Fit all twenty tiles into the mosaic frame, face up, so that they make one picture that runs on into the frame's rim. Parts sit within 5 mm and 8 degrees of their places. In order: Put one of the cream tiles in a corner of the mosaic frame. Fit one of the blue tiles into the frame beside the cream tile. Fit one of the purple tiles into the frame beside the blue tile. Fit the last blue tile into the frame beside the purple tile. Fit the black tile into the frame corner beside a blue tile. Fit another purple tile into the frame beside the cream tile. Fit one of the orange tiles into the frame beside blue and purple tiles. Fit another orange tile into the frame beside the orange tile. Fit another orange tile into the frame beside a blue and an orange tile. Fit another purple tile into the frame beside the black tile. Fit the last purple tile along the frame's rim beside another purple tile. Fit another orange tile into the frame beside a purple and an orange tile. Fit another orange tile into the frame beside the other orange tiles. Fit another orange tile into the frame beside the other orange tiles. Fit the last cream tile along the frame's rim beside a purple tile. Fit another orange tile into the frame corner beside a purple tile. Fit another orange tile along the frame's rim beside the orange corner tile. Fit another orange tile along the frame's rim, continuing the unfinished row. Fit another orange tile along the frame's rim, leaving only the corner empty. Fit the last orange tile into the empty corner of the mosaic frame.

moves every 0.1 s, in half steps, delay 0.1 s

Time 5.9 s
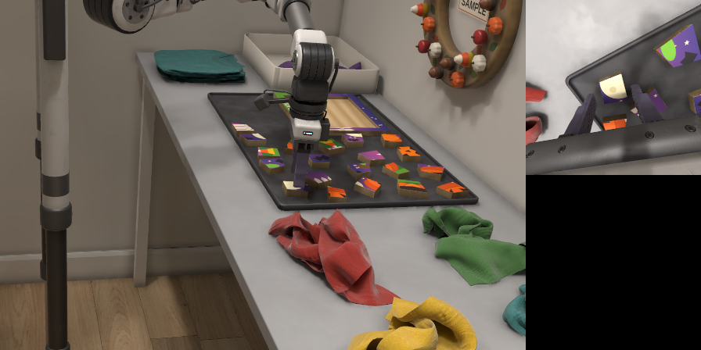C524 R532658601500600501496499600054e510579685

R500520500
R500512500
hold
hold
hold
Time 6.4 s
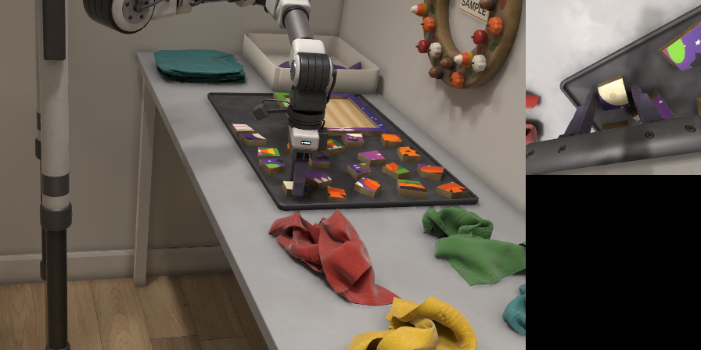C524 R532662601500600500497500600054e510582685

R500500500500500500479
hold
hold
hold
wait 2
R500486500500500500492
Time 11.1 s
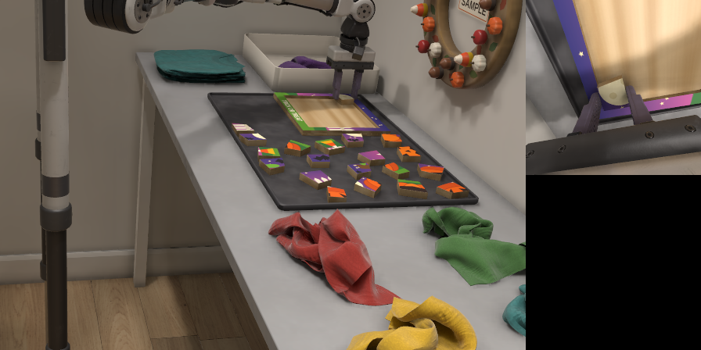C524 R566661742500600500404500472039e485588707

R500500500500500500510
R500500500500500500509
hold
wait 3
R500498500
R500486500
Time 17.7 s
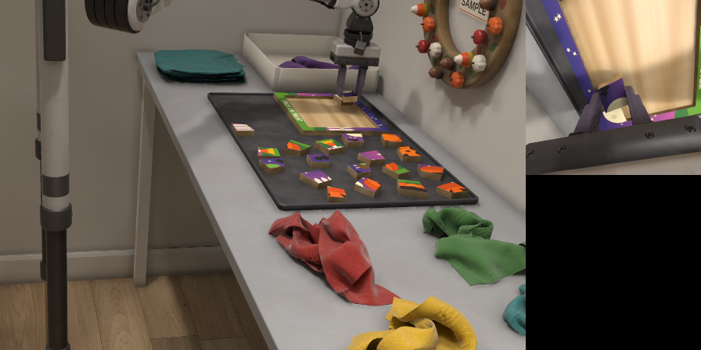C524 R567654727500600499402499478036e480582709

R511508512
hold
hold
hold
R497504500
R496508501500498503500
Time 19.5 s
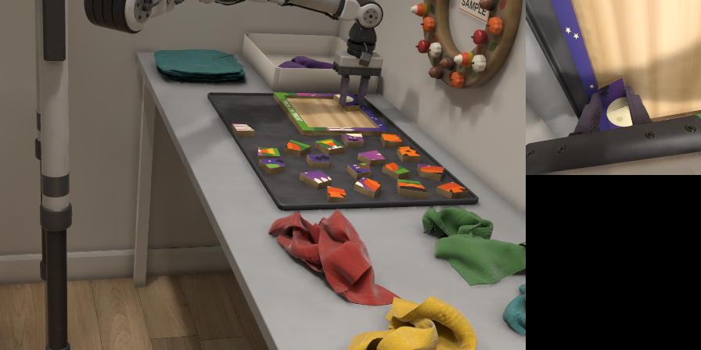C524 R569661731498600500403498474036e485587706

hold
hold
hold
R500494500
R500480500499500499500
R500472486
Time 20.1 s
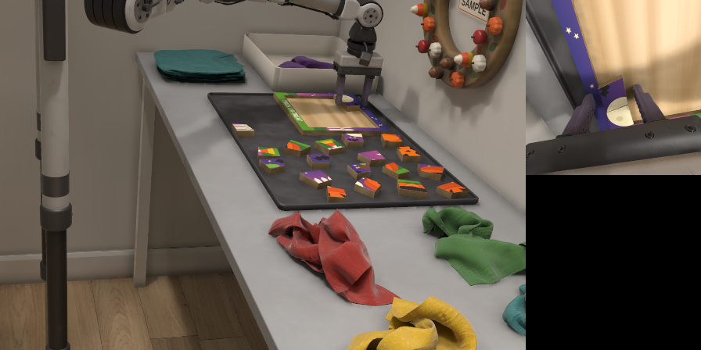C524 R569660731498600500403498474058e485587706

R498474460
R497478429500502500500
R496482402
R495482384500504500500
R496484373
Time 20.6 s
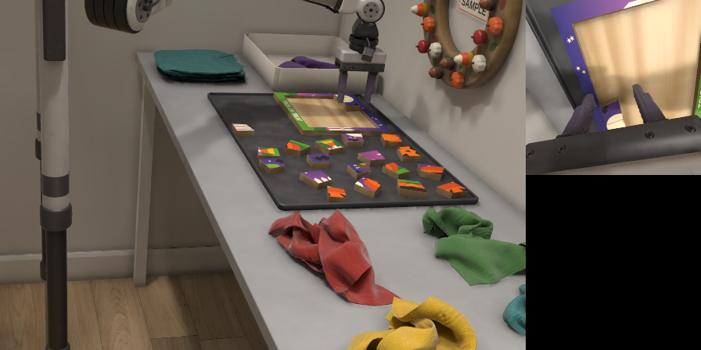C524 R569654715499600500403499475058e482582708

R494486368
R494490365499502499500
R493494364497504500500
R493498364
R494502365499502501500
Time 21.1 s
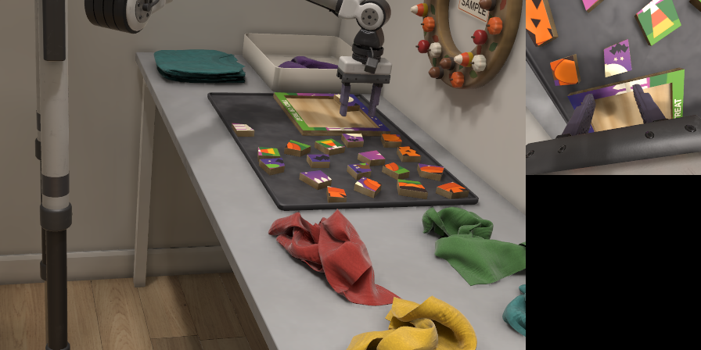C524 R567652682500600500403500477058e483576707

R493508367500502500500
R493512367500504500500
R493514367e551510466
R494514374
R495516387499502501500
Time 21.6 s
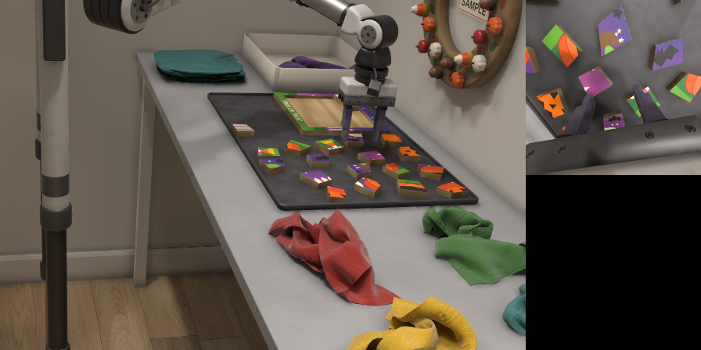C524 R566654648499600500402499479058e494576700

R496514411
R496514438499502499500
R498510463
hold
hold
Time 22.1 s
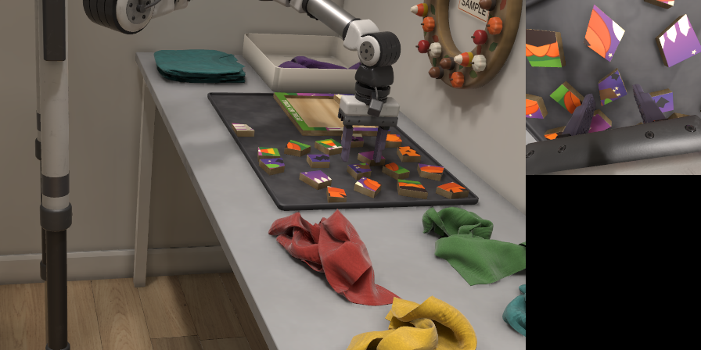C524 R565657631500600500402500481058e503578692

R500500500
hold
R500502500
R501512504
R504524507501498501500
R503528506
R501522501
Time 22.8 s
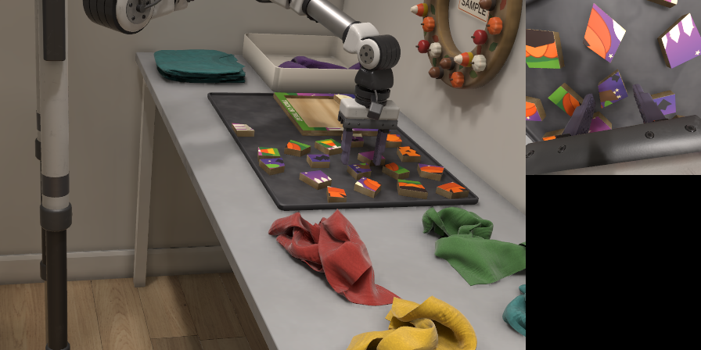C524 R565659632499600500402499480058e503579692

hold
hold
R500500500
hold
hold
R500500500500500500480
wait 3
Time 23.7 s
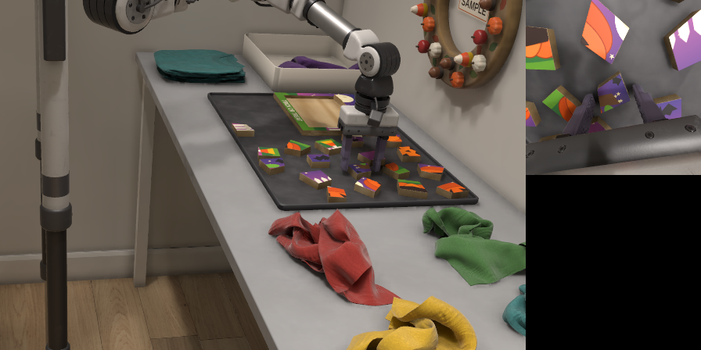C524 R566662632499600500402499480058e504581692

hold
hold
R500488500
R500464500
R501452510500488500490
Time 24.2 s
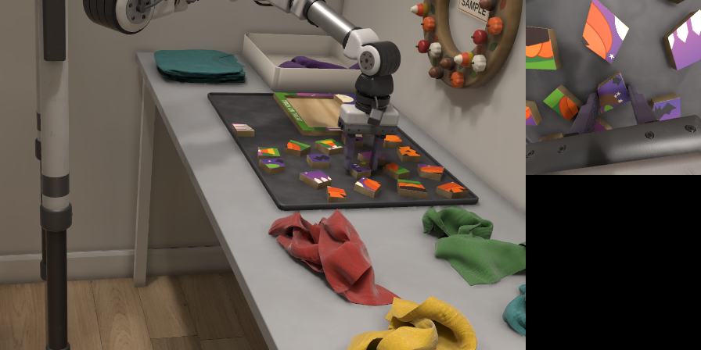C524 R566661632499600500402499480045e504580692

R503456530500468500500
R504470554500442500500
R507478578500418500500
R507484592500402500500
R508486599500398500500
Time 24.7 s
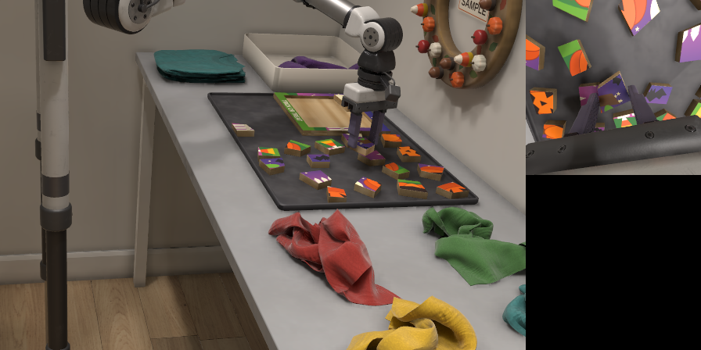C524 R567652644499600500421499439045e499574696

R508488602501398499500
R508490602501398499500
R509492604500398500500
R509494604500398500500
R509498604503398500500
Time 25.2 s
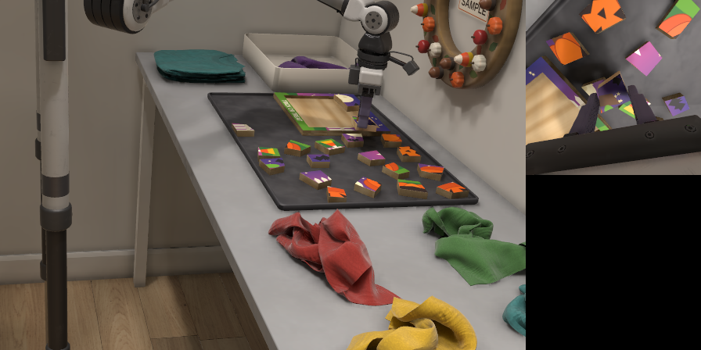C524 R569649669499600499498499400045e489571702

R507502603503398500500
R508506602501398499500
R507508603501398499500
R508512602501398499500
R508514602500398500500
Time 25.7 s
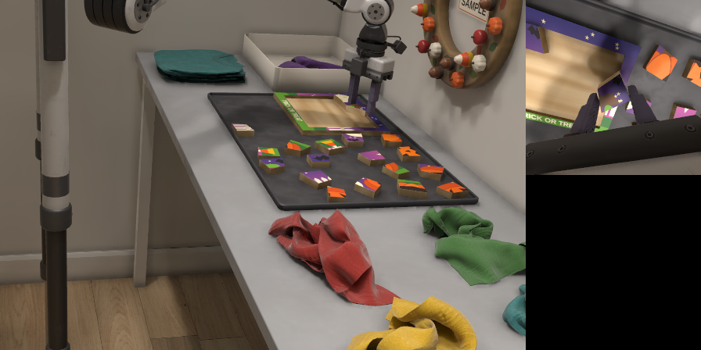C524 R570650695499600500577501436045e484570705

R508516596500406500500
R507514587501416499500
R505512567501436499500
R503514547501458499500
R502514528501478501500
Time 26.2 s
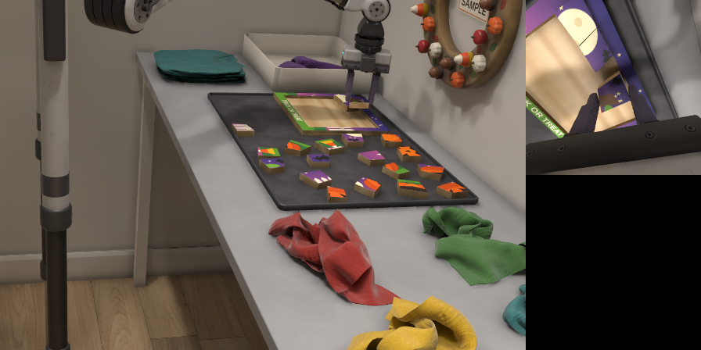C524 R572654717499600500600501502045e486574705

hold
hold
hold
R500500500
R500500500499500499500
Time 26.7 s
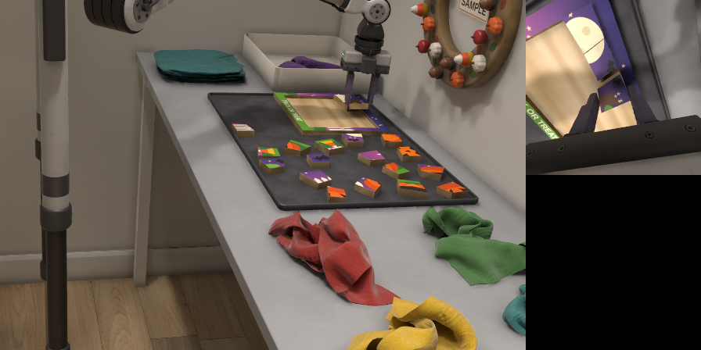C524 R572655719499600500600501508045e487576704

R497504500
R494508497496500498500
R496518498
R497524500
R501524504
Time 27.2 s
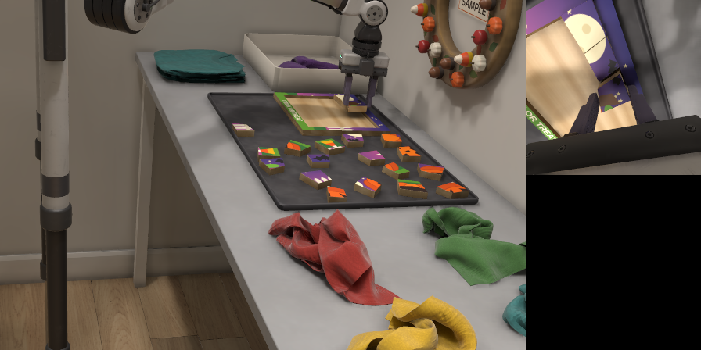C524 R571658719500600498600501508045e486577705

R504516510
R503508509
hold
hold
hold
R500500500500502500511
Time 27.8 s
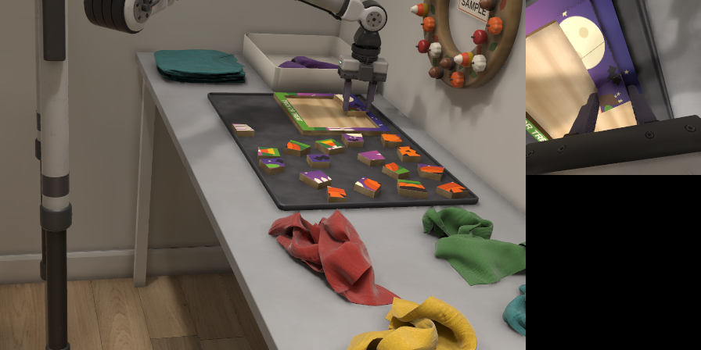C524 R572661720500600498600501508045e487579705

hold
hold
hold
hold
hold
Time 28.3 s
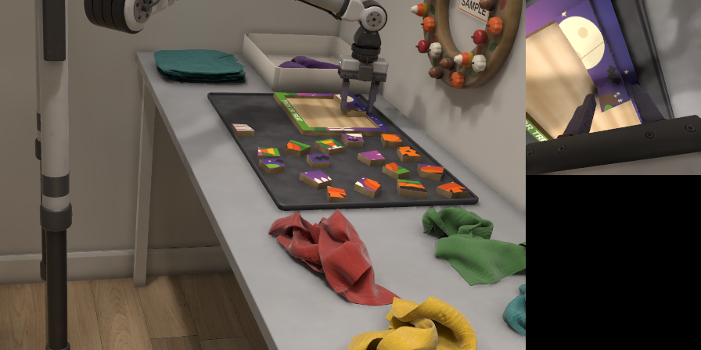C524 R572661720500600498600501508056e487579705

R500498500
R500488500
R499476496503500500500
R488474478503506500500
R475480455501516499500
R458486429500526500500
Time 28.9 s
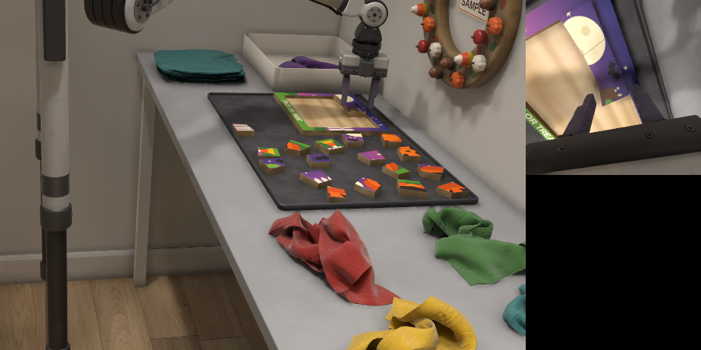C524 R571657718500600500600501506056e485576706

R449484411500534500500
R442484395499538501500
R438484391499538501500
R437488389499538501500e464472509
R436490388500538500500
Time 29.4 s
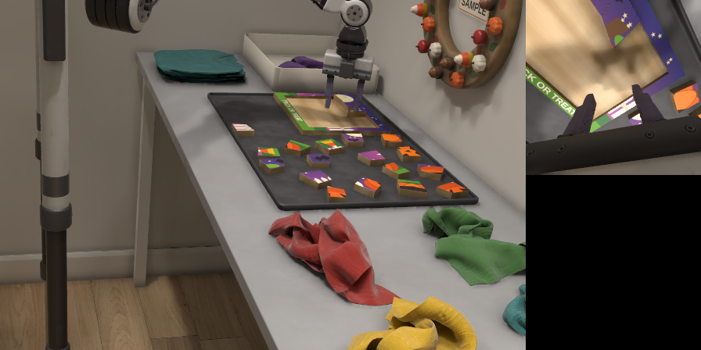C524 R558653696500600500598500478056e474566709

R436494388499538501500
R437496386499538501500
R437500389499538501500
R436502388499538501500
R437506389499538501500
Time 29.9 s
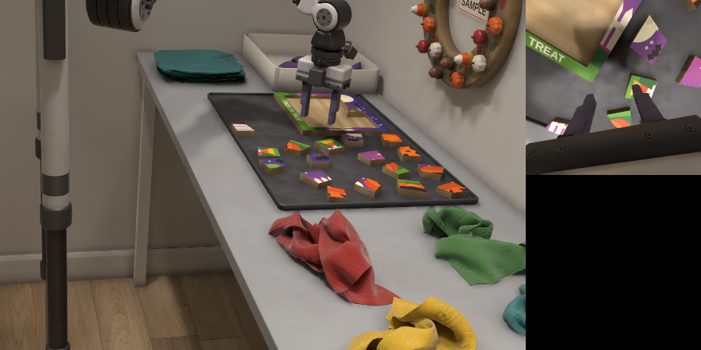C524 R542652668500600500585500448056e470560709

R437508389499538499500
R436512388499538499500
R437514389499536501500
R444514399499532501500
R453514415499528501500
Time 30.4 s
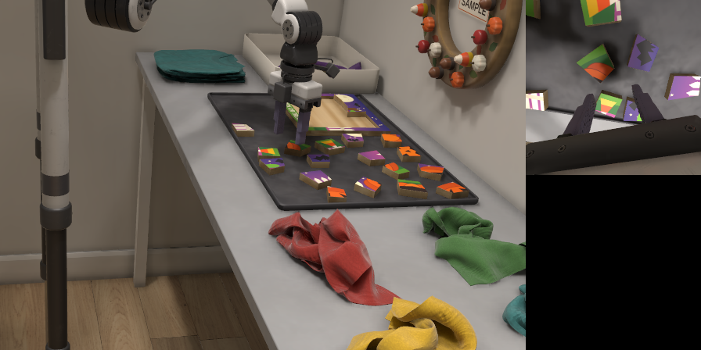C524 R526654640500600500564500423056e477558705

R464512438500520500500
R474512458500512500500
R488508478
hold
hold
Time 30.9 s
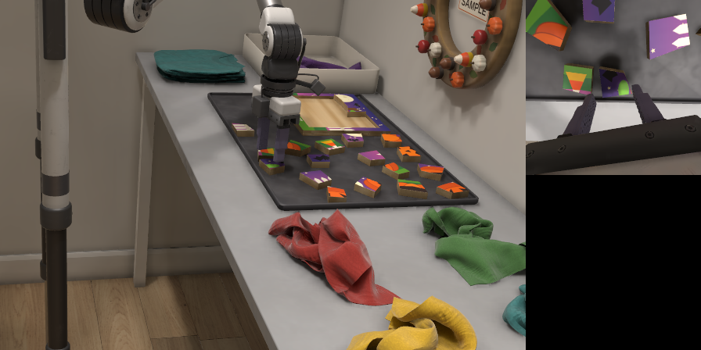C524 R518657625500600500551500414056e487560701

R500500500
R500500500
hold
R503498500
R504498499
R504502499
R501504499
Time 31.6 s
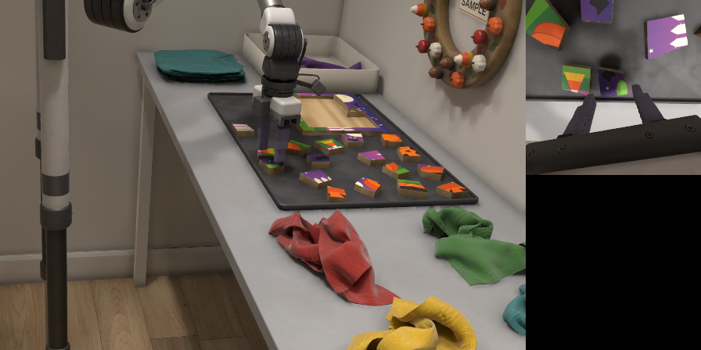C524 R519657625500600500551500414056e487560700

hold
hold
R500498500
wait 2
R500504500
hold
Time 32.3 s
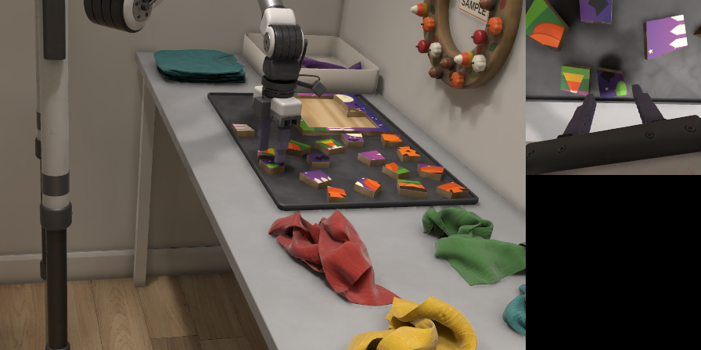C524 R519657625500600500551500414056e487560700

hold
hold
R500496500
R500494500500498500500
R500498500
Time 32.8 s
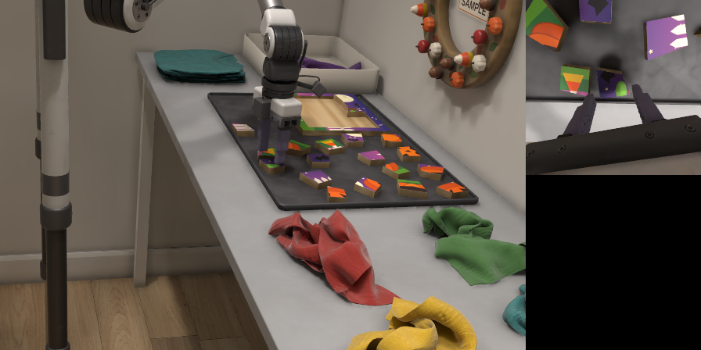C524 R519657625500600500551500414056e488560700

R500504500
hold
hold
hold
R500498500
R500496500
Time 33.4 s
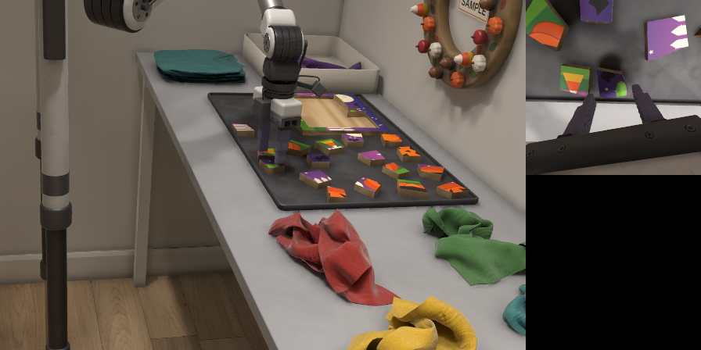C524 R519657625500600500552500415056e488560700

R500500500
R500504500
hold
hold
hold
R500498500503500500500
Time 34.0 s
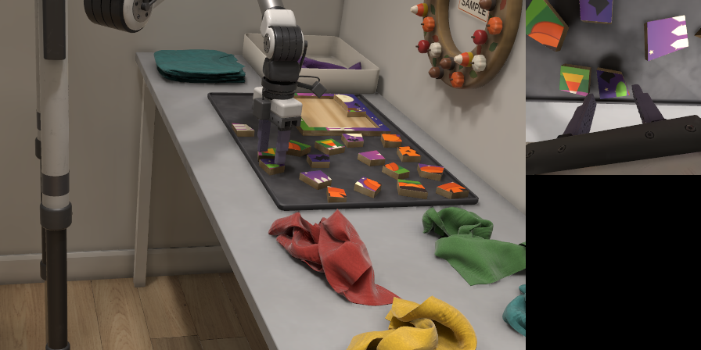C524 R519657625500600500552500415056e488561700

R500496500
hold
R500502500
R500504500
hold
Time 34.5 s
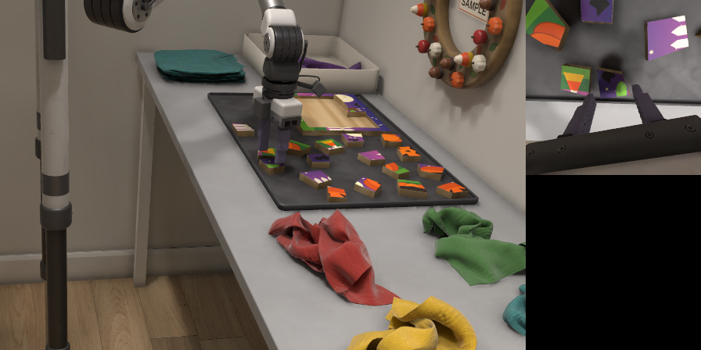C524 R519657625500600501552501415056e488560700

hold
hold
R500500500500500500496
hold
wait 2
R501506501
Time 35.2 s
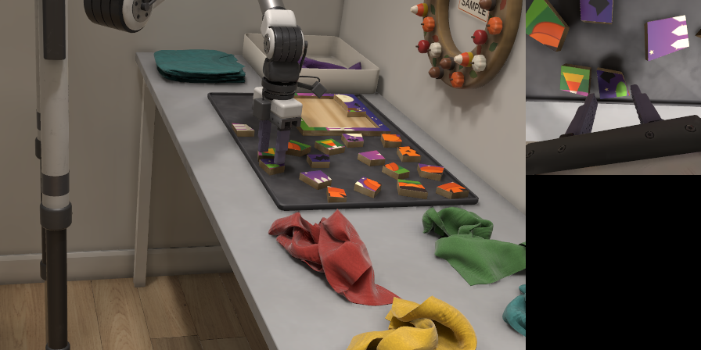C524 R519657625500600501552501415052e488560700

R504518502497504500500
R504524502
R503522500
R500516500
hold
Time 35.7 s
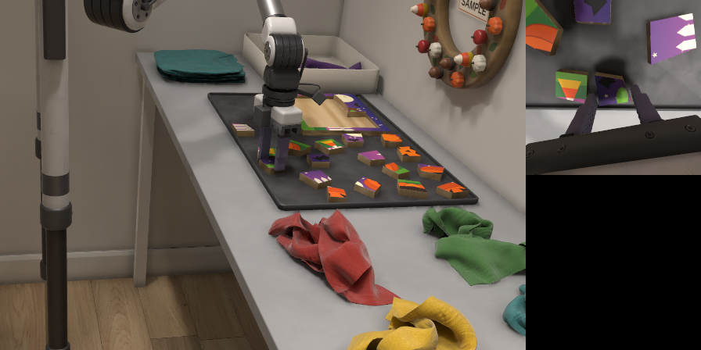C524 R519662625500600499550500414052e489563700

hold
hold
R500500500500502500487
hold
hold
hold
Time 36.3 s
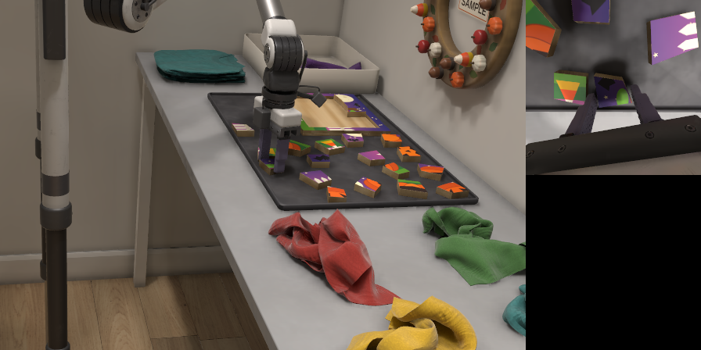C524 R519662625500600499550500413052e490564700

hold
hold
R500488500
R500466500503498500500
R508452512503506500500
R522456532500520500500e463488519
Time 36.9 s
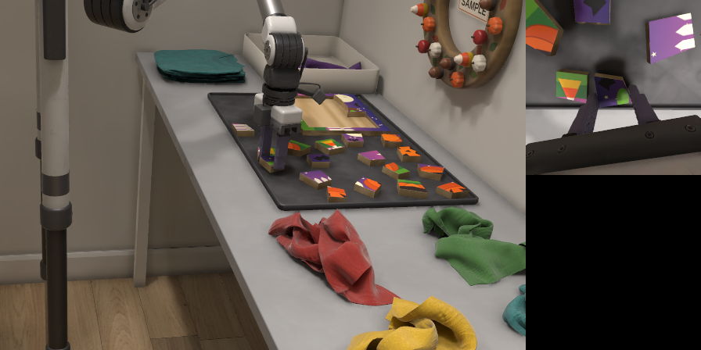C524 R519660625500600500550500413047e489562700

R539468559500538500500e448522538
R554478584500552500500e443536542
R565482601501560501500
R571484611501564501500
R573488613500566500500
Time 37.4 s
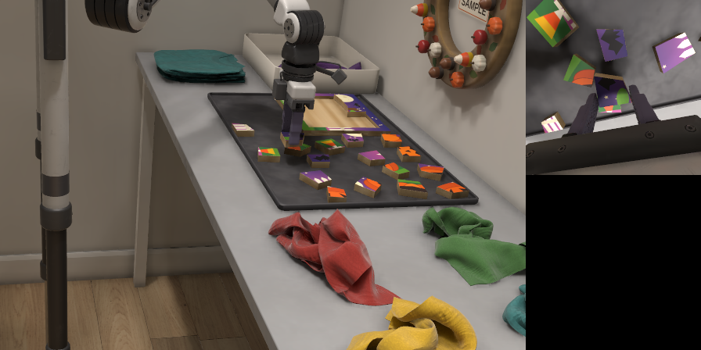C524 R530651641499600500519500402047e477564707

R574492614500566500500
R574494614501566499500
R574498614501566499500
R573502613501566499500
R573506613501566501500
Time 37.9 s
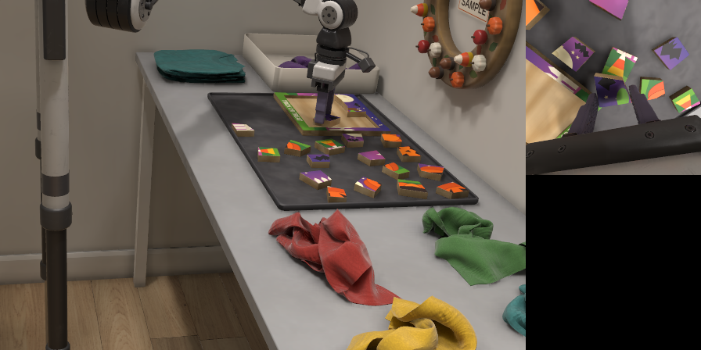C524 R548649670500600500463500407047e472569711

R573510613503568500500
R574514614501568499500
R570516607501562499500
R564516594500554500500
R550516574501542499500
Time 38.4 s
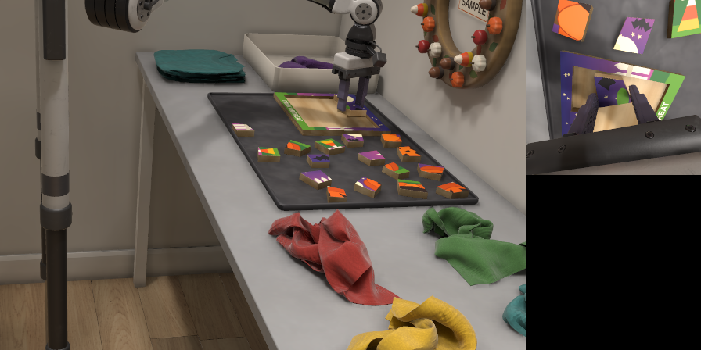C524 R566652698499600500419499441047e479577709

R535518552501528499500
R522514529503516500500
R511508512
hold
hold
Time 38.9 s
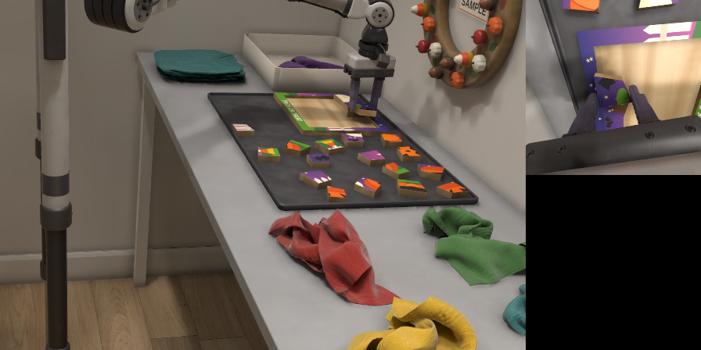C524 R574655710499600500408499461047e486582706

hold
R496504501
R493510504
R493518504
R499522501
R504522504
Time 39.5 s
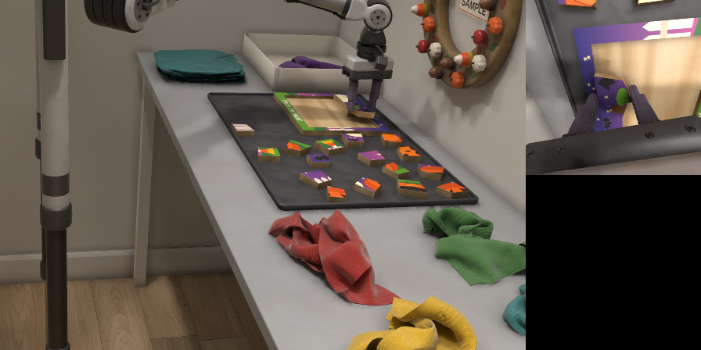C524 R573657711499600501408499461047e485583706

R505518509
hold
R500504503
hold
hold
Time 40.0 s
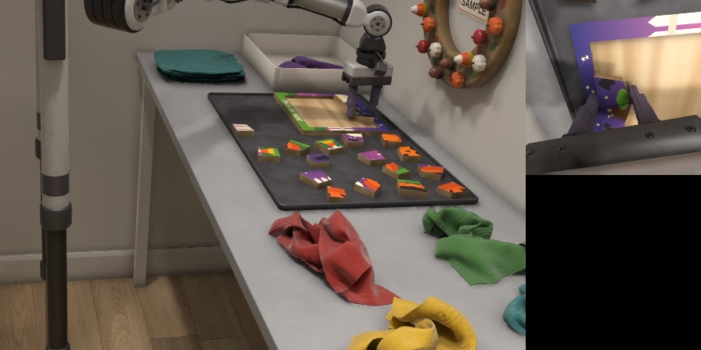C524 R574661712499600500408499461047e486585706

hold
R500500500500500500510
R500500500500500500509
hold
hold
R500498500
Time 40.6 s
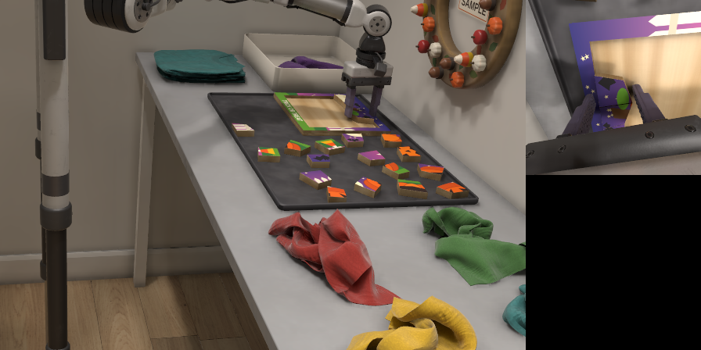C524 R574661712499600501408500461057e486585706

R500486500
R499474496499498499500
R492472477499486499500
R482476454499472499500
R471480428500456500500
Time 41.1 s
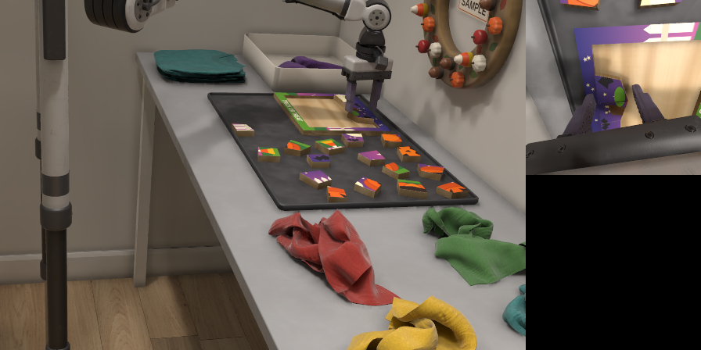C524 R573657709500600500411500455056e485583706

R462480410499444501500
R458482394499440501500
R457484390500438500500
R454490387500438500500
R454494387497436500500
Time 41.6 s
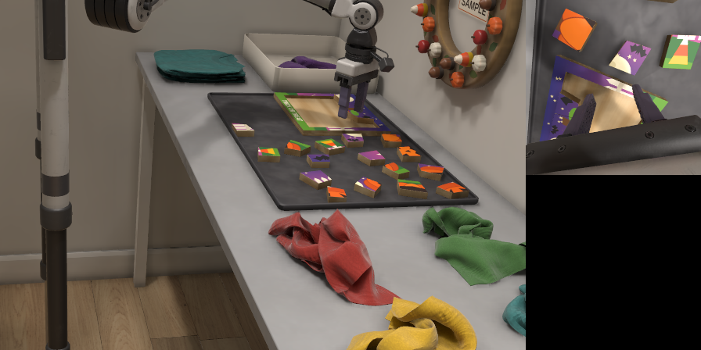C524 R563652685500600501442500419056e479575709

R454500387497436500500
R454506387497436500500
R454512387499438501500e523494487
R457514390499438501500
R461516400500444500500
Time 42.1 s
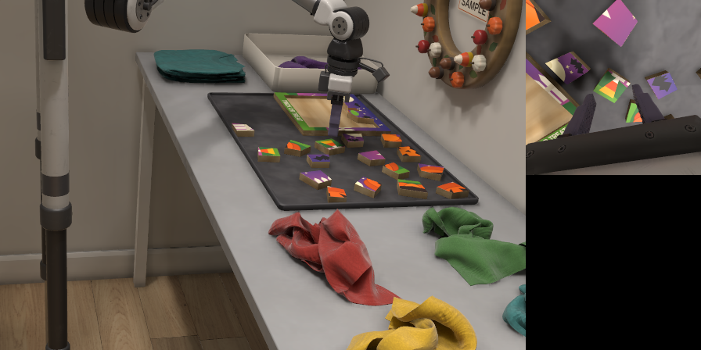C524 R551653656500600500492500400056e480570707

R464516415500452500500
R472516435499466501500
R482514457499480501500
R492510480
R497504491
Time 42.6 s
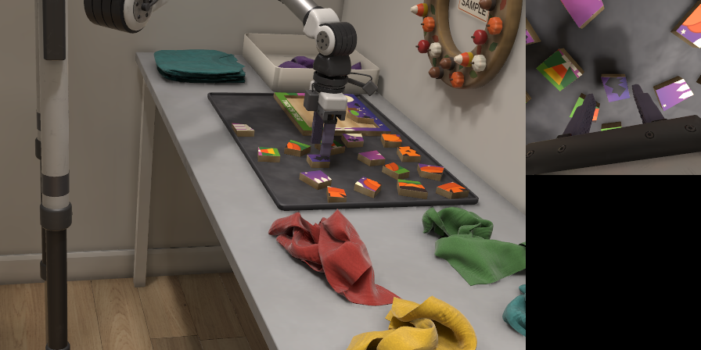C524 R544657639499600500524500403056e488569703

hold
hold
hold
R503512500500496500500
R504524499
R503528500
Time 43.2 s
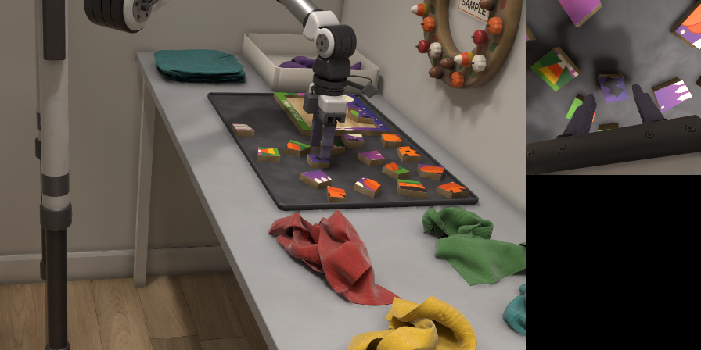C524 R545658639499600500525500403056e488570702

R501522501
R500512500
R500504500501498499500
R500500500
R500500500
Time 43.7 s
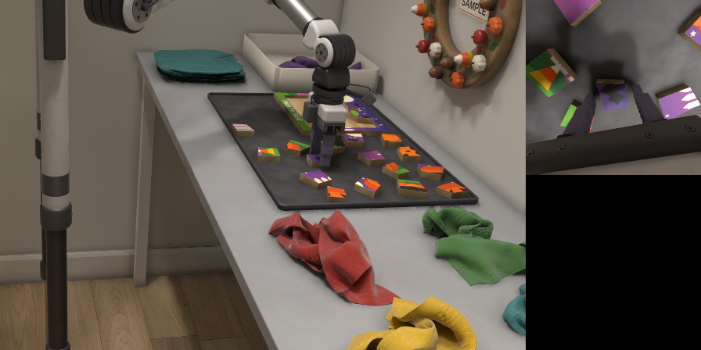C524 R545662639500600500526500403056e490573702

hold
R500500500500502500473
hold
hold
hold
hold
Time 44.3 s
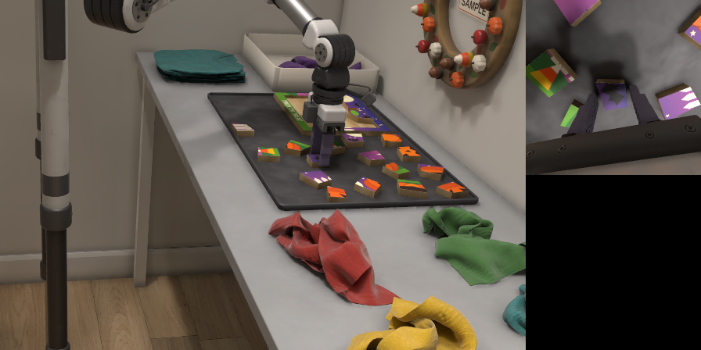C524 R545662639500600500525500403041e490572702

hold
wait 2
R500488500500498500490
R500464500
R507452510500490500500
R519454532500474500500
